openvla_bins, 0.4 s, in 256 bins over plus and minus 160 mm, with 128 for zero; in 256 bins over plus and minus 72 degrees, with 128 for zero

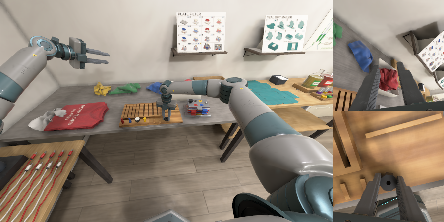R -1 58 825, -1 76 65, 96 19 -21, 31. L -355 -308 650, 52 -24 82, 44 -75 -50, 34. Base. Head -18 41. Camera 611, 0 -75 -66

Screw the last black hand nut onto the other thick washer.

133 119 123 129 123 123 40 128 128 128 128 128 128 68 128 128 128 128 128
